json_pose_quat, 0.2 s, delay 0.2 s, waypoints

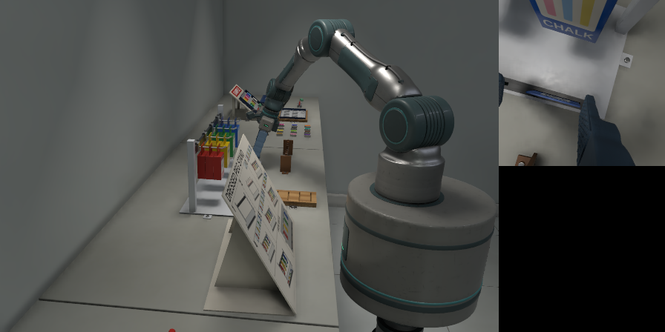R 548 -524 65, 31 4 -95, 16 -99 1, 83. Base. Camera 127 1090 611, 25 -90 -34, -96 -27 1
{"arm": {"position": [0.548, -0.524, 0.065], "rotation": [0.006, -0.985, -0.078, -0.155], "gripper": 0.083}, "base": [0.000, 0.000, 0.000]}

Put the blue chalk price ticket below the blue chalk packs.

{"arm": {"position": [0.537, -0.509, 0.091], "rotation": [0.011, -0.985, -0.079, -0.151]}}
